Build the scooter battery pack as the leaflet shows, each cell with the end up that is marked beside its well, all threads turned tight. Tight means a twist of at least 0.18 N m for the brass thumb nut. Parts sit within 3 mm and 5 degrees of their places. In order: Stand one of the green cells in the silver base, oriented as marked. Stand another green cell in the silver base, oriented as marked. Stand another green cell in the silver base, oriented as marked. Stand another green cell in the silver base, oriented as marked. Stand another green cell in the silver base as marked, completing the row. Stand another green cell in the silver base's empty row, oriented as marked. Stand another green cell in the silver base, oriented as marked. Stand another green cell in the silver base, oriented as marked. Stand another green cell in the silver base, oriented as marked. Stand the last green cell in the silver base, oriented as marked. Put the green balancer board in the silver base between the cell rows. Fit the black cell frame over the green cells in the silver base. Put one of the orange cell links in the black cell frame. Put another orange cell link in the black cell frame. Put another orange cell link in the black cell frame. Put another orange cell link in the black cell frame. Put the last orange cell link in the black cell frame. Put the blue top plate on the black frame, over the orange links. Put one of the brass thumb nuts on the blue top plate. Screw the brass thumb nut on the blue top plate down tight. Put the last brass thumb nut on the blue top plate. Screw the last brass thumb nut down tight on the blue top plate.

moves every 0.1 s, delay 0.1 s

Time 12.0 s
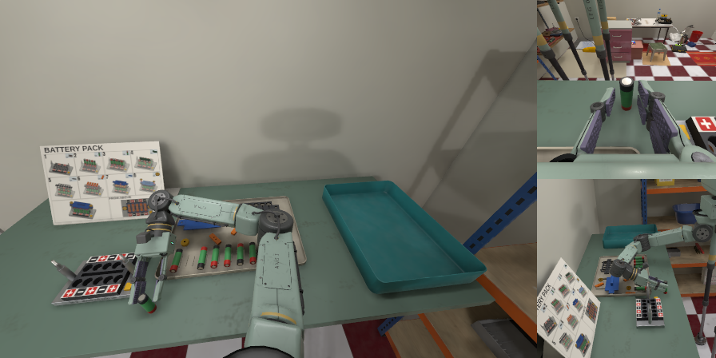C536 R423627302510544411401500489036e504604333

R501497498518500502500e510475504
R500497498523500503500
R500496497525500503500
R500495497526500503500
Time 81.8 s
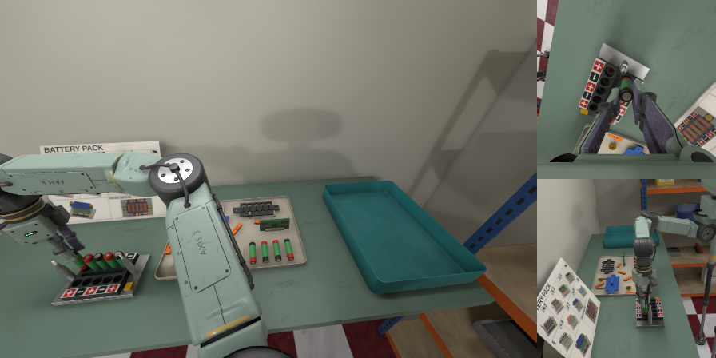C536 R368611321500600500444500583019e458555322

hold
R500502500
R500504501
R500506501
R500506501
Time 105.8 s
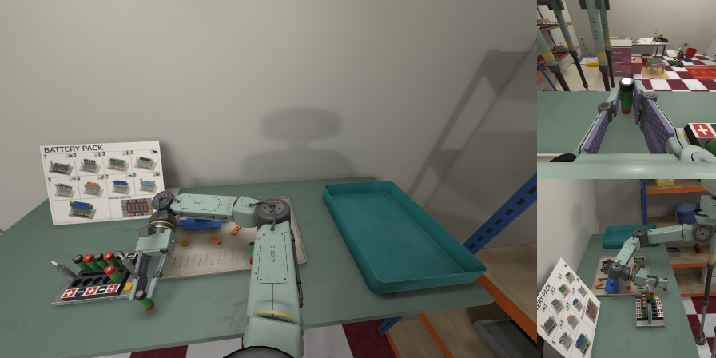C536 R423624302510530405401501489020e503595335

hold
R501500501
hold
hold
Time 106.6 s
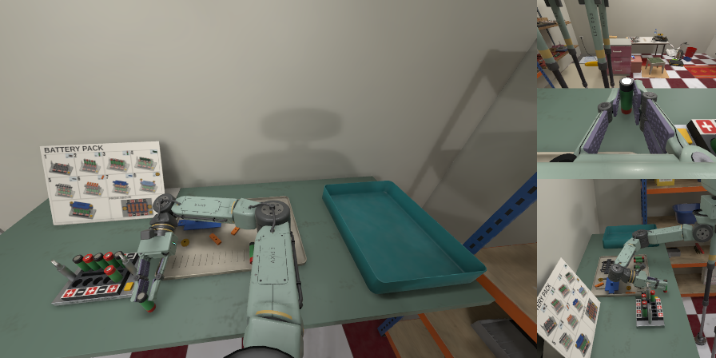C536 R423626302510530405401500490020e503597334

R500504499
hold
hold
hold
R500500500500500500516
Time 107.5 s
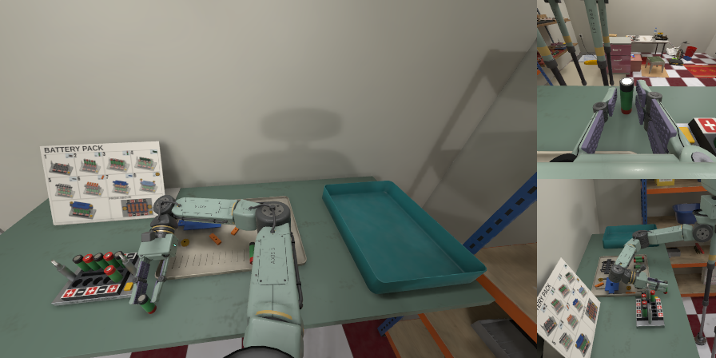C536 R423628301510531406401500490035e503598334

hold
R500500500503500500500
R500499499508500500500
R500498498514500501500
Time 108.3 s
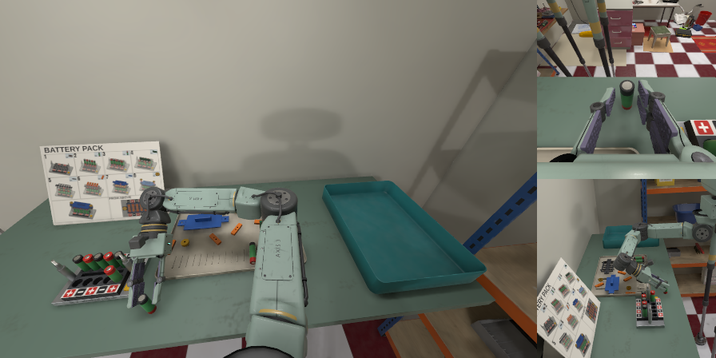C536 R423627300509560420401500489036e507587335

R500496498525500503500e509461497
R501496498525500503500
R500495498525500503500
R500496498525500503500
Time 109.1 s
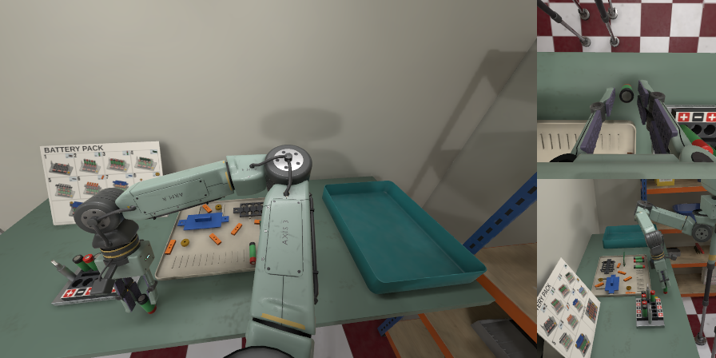C536 R424623299503598481401501489036e510555331

R500497499515500502500e494504502
R500498500509500501500e494506502
R499499500504500500500
hold
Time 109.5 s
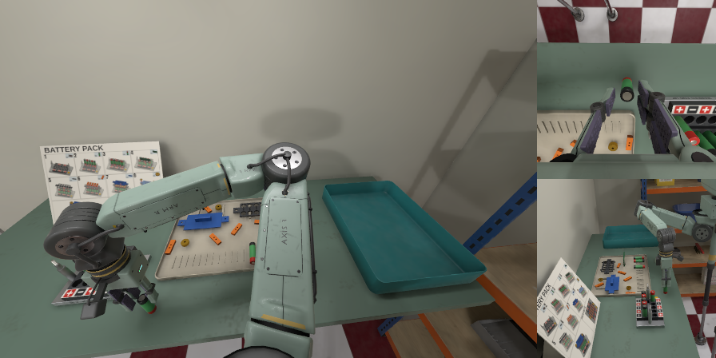C536 R424622298500600500401500489036e508553330

hold
hold
R500500500500500500464
hold
hold
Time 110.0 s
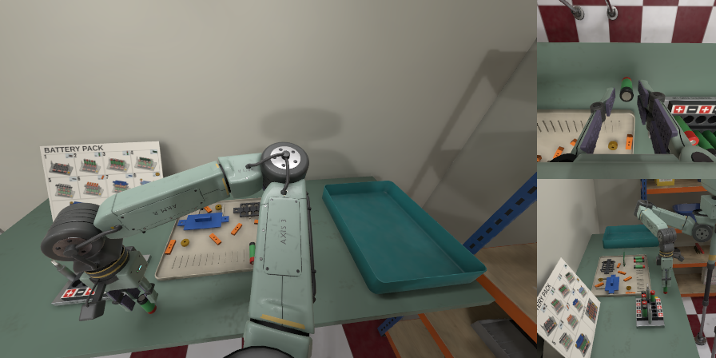C536 R423622298500600500401500489036e507553330

hold
hold
hold
hold
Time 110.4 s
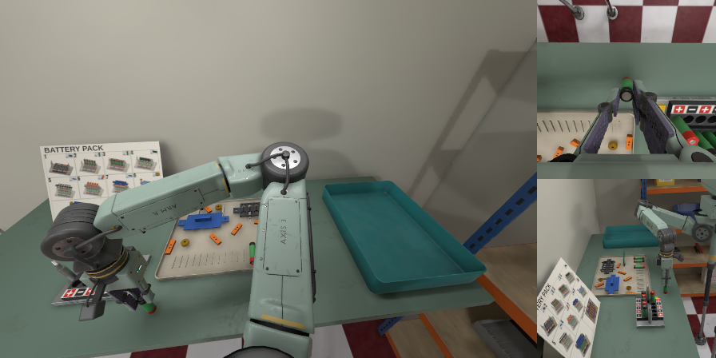C536 R423622298500600500401500489020e507553330

hold
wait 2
R500493500
R500482500500501500500
R494468502500507500500e497496499
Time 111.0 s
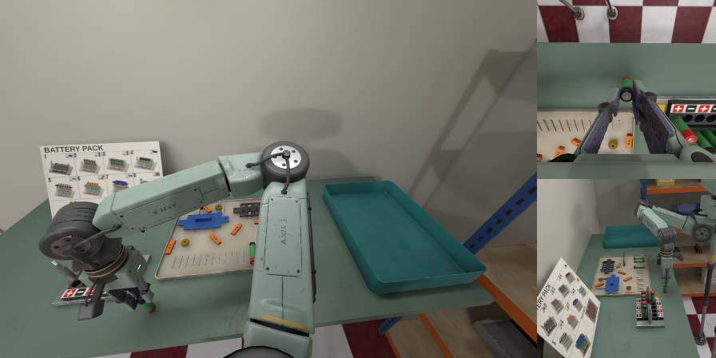C536 R423620298500600500401500489020e508553330

R486459506500516500500e488498500
R476460510500526500500e478493499
R469468513500535500500e471495500
R465476514500540500500e468491497
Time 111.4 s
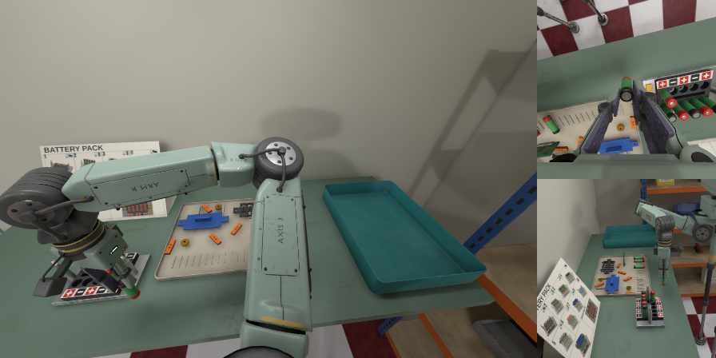C536 R416604301500600500401500517020e503550330

R463480516500542500500e467492496
R463479516501543500500e467494496
R463479515501542501500
R465487515501540501500
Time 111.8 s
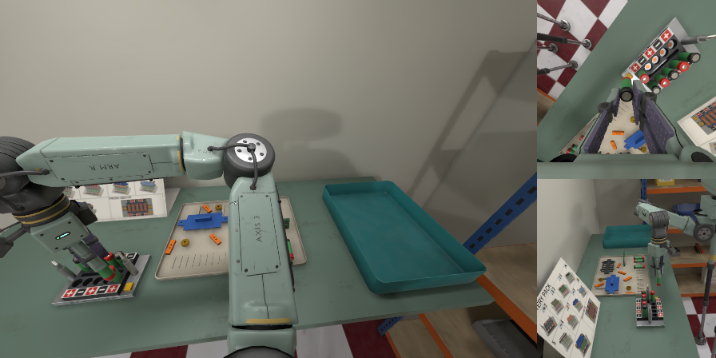C536 R401596307501600499429501571020e490548328

R466498514501539501500e471504496
R474516511500530501500e477517502
R486538506500516501500e490521506
R496544502e499519507
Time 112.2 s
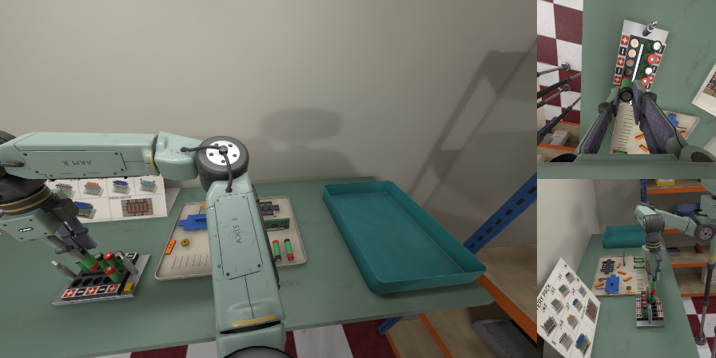C536 R389598313500600499470501595020e478548326

R500537499e501518507
R501522500e501510504
R501509500500500500500e501505502
Re500501500
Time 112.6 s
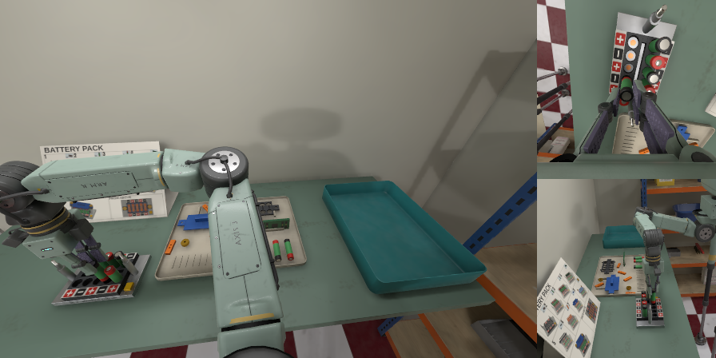C536 R389611313500600500472500596020e477555329

hold
R500500500
R500501500
R500504500
R500505500
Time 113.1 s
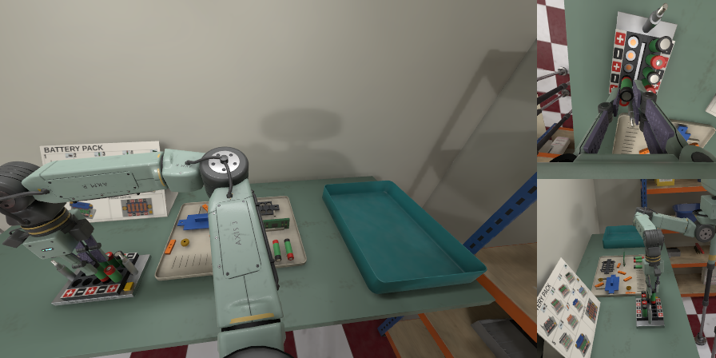C536 R389611313500600500472500596020e477555329

R501506501
R501506501
R500506500
R500506500
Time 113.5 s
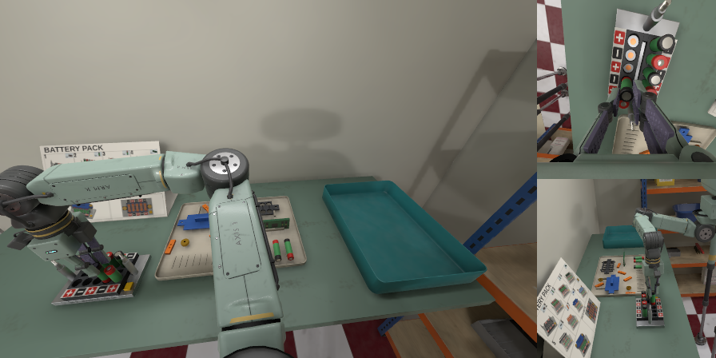C536 R389613313500600500472500596020e478556329

R500506500
R500505500
R500505500
R500506500
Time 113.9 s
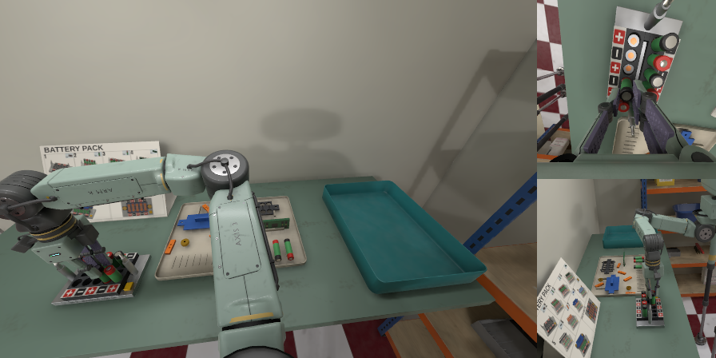C536 R389616313500600500472500596020e478557330

R500504500
hold
hold
R500501500500500500510
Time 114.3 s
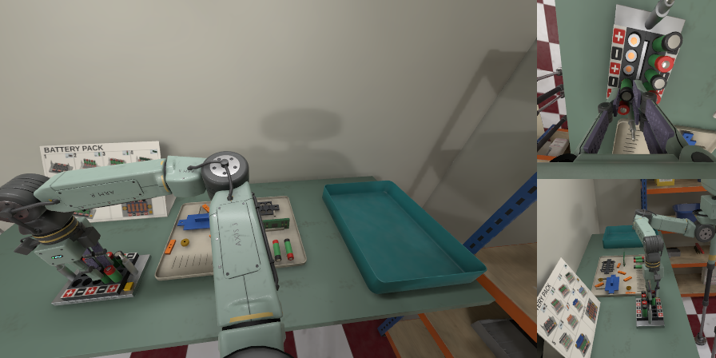C536 R389617313500600500472500596020e478558330

R500501500500500500508
hold
hold
R500496500
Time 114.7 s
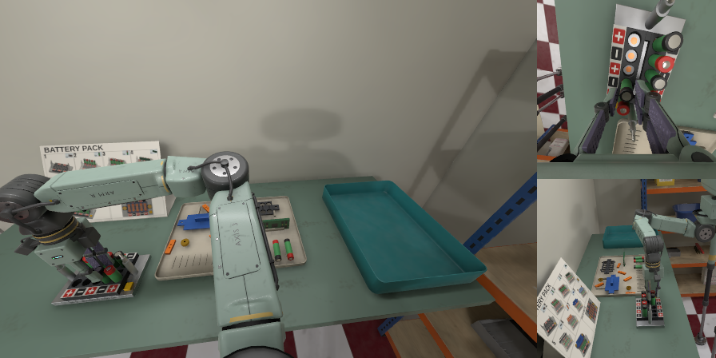C536 R389618313500600500472500596028e478558330

R500485500
R503472501500499500500
R514464503500494499500
R528466506501489497500
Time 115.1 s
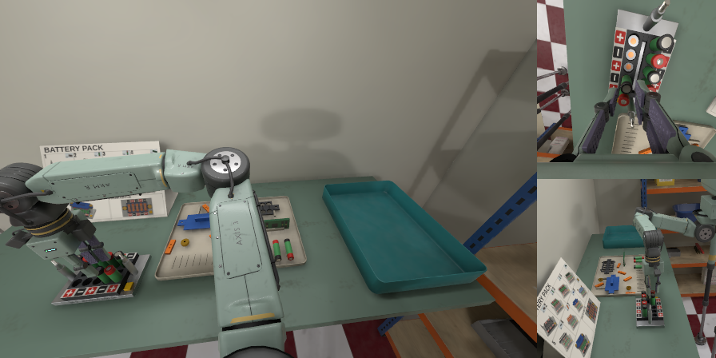C536 R390610313500600500471500596028e478555329

R541482508502484496500
R550497510502480496500
R556506511502477495500
R556508511502477495500
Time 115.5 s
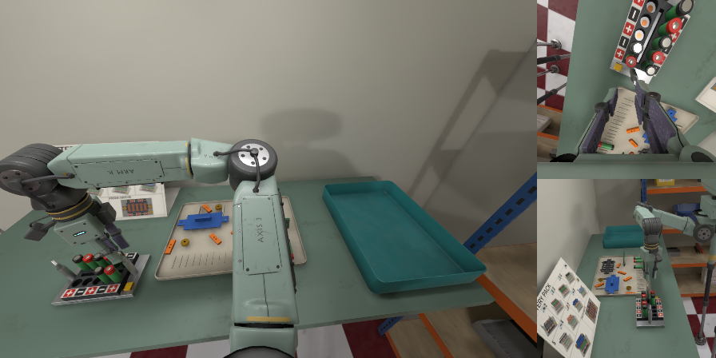C536 R408603317504600503448499586028e491551330

R556508511503477495500
R554508511503478496500
R556508511504478495500
R556508511504478496500
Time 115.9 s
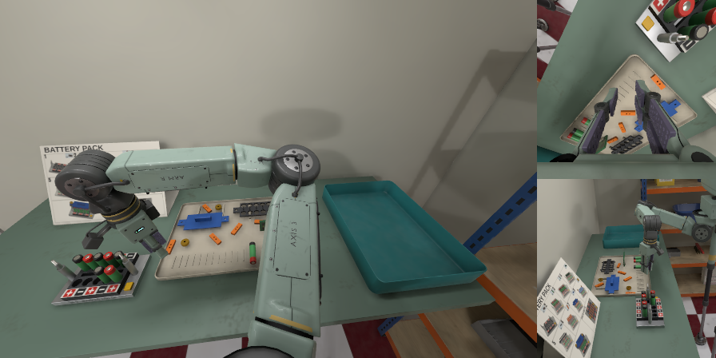C536 R431606321507599510423499564028e512554330

R555508511504478496500e558502482
R554508511504478497500e559499475
R554508511505478497500e560506471
R554508511504478498500
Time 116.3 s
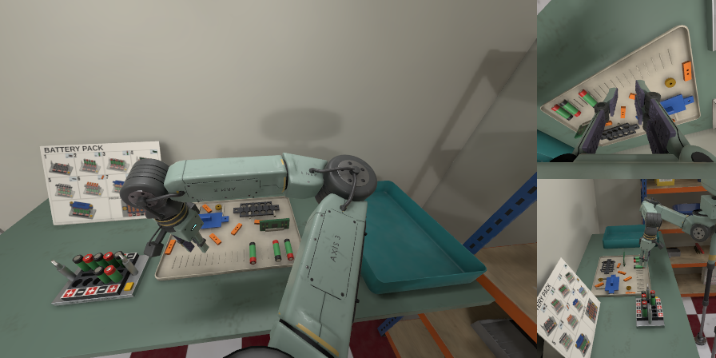C536 R454610326507598519407499536028e537556323

R554507511504478498500
R554507511505478498500
R553508511505478499500
R547511509504480499500
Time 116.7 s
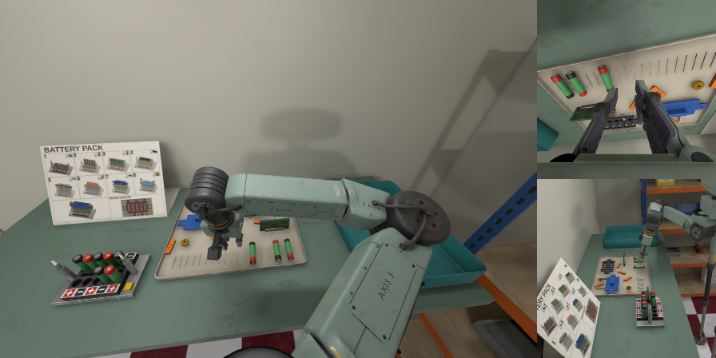C536 R477613331501596528400500504028e562566307

R528516505503488499500
R512518502
R503512501500499500500
hold
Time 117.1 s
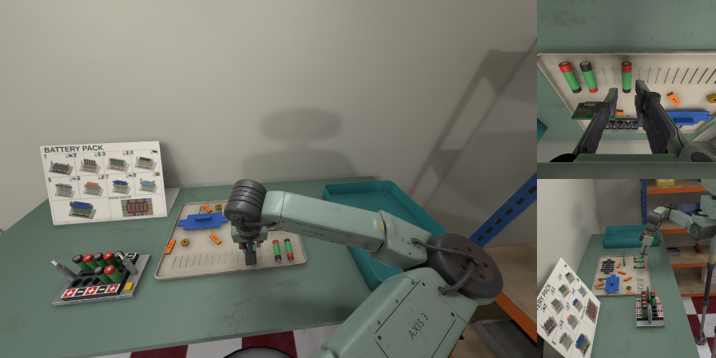C536 R488619333497595531401500490028e575577292

R500500500500500500500
hold
R499503500
R499512500
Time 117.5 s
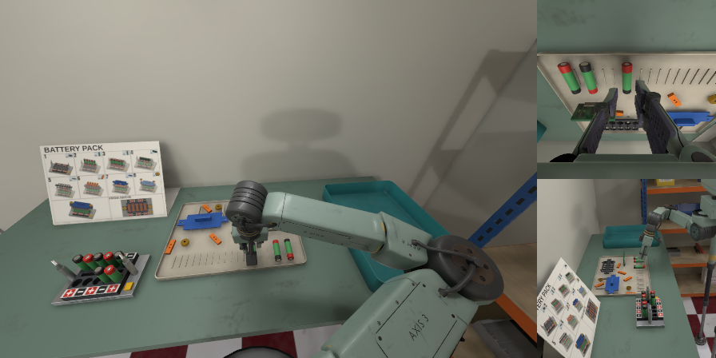C536 R488619333496595531401500489028e576577291

R499521500
R500526500
R500525500
R500520499
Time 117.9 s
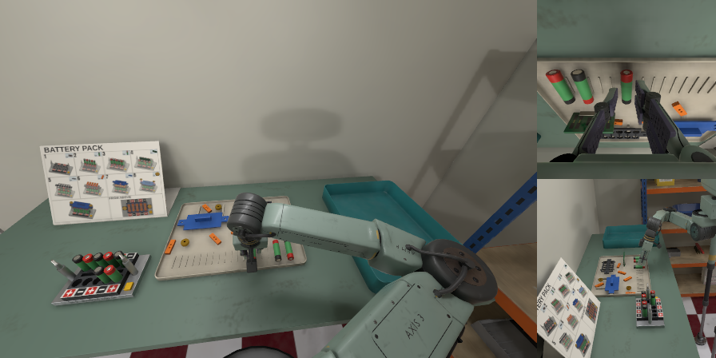C536 R487628333497595531401500489028e576581291

R500513499
R500506500
hold
hold
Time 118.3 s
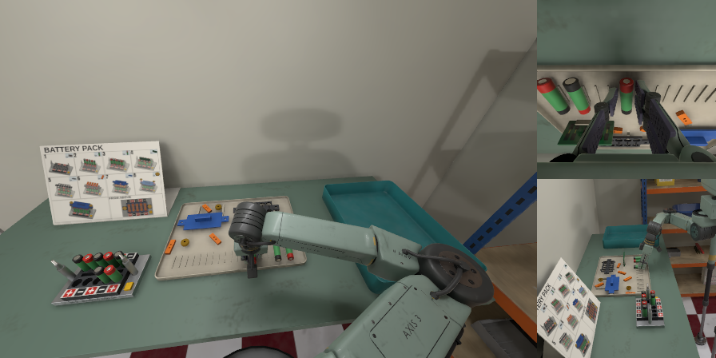C536 R487633333497595531401500489028e576584290

R500500500500500500472
hold
hold
hold
hold
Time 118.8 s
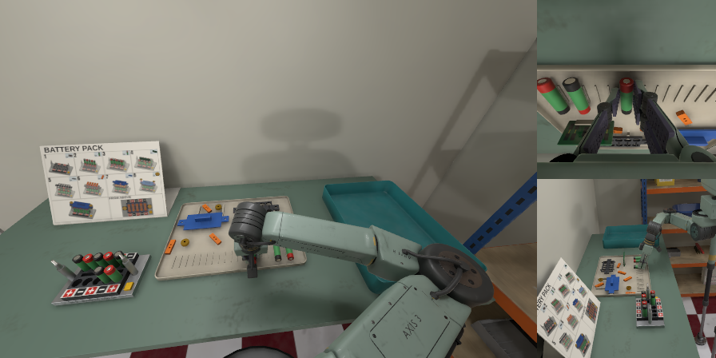C536 R487633333497595531401500489021e576584290

hold
hold
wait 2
R500491500
R500478500e499492503
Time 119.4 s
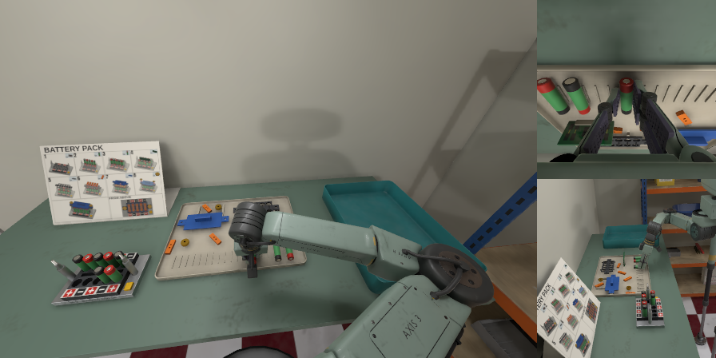C536 R487633333496595531401500489020e576584290

R493467497495500499500
R483461492488500498500
R471469486480500498500
R464484482475500497500e462467542
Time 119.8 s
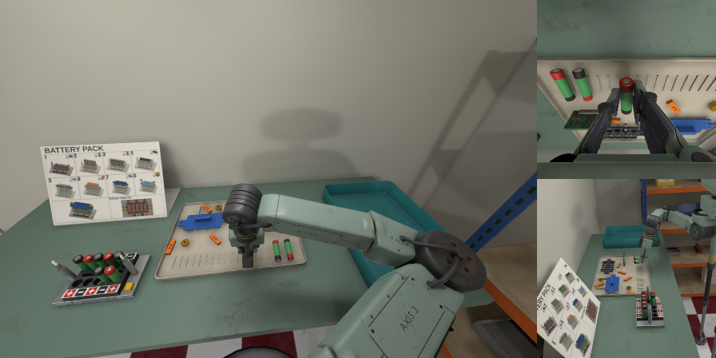C536 R484621331498597523401500489020e572577296

R460494480472500497500e456473542
R459498480471500497500e454486540
R459499480471500498500
R460499481472500497500
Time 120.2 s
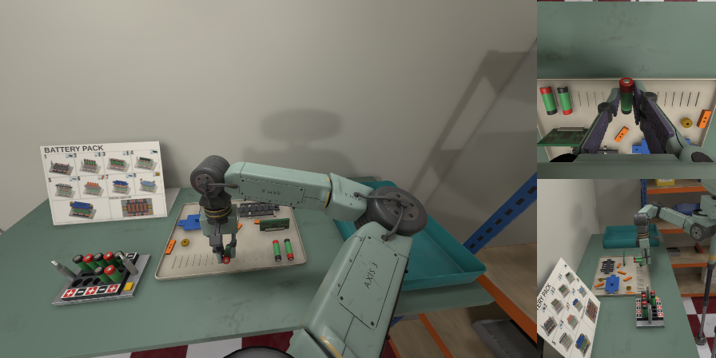C536 R468616323502599485401500489020e555567314

R460499480472500497500
R460500480472500497500
R461499481473500498500
R459499480472500498500
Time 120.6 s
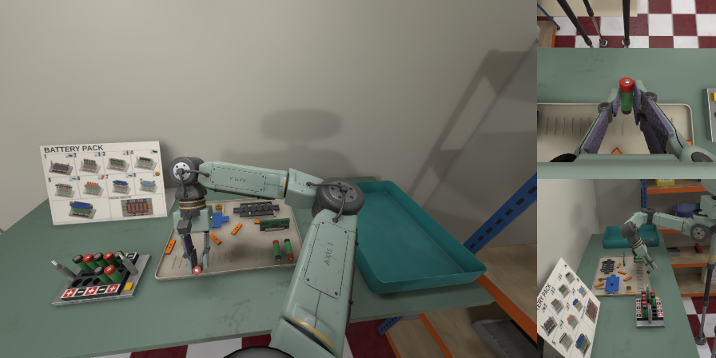C536 R452616315506584447401501489020e535573327

R459499481472500497500
R460499481472501497500e456531511
R461505481472501497500e457535507
R464514483474500498500e462538502
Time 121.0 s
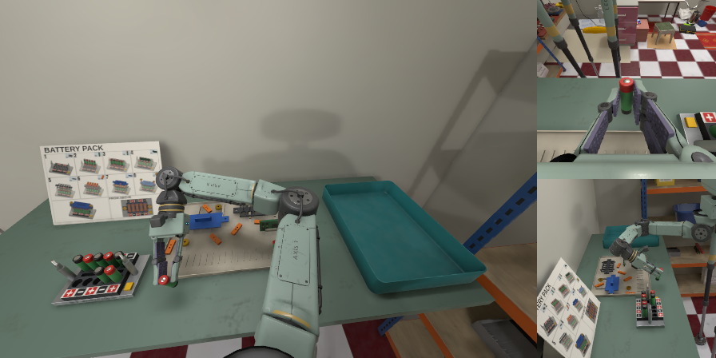C536 R435615307509556418401500489020e516586334

R473521487480500498500
R485524493490501499500
R495517497497501500500
R500507499
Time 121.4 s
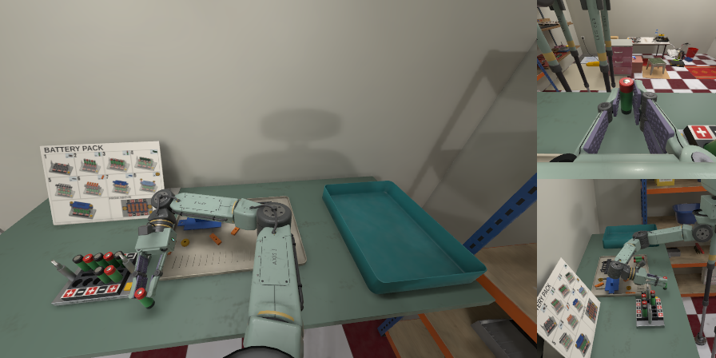C536 R423623302511530405401500489020e503599334

hold
hold
R500502501
R500505500
